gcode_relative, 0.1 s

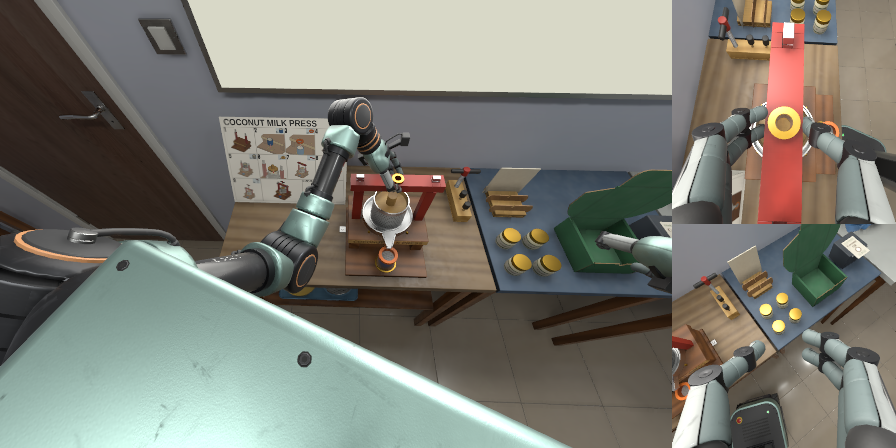R 501 -361 381, 58 -14 -80, -21 -98 2, 41, tips 0 -30 146, 12 28 147, -12 28 146. L 602 68 268, 22 -52 -83, -92 -38 -1, 34, tips 0 26 145, 12 -25 147, -12 -25 146. Base. Camera 117 26 798, 48 21 -85, 41 -91 0

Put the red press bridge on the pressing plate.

T1 G91 G1 X0.0 Y0.0 Z0.0 A0.0 B0.0 C0.0 S41.4
T2 G91 G1 X0.7 Y0.3 Z-2.7 A0.0 B0.0 C0.0 S19.1
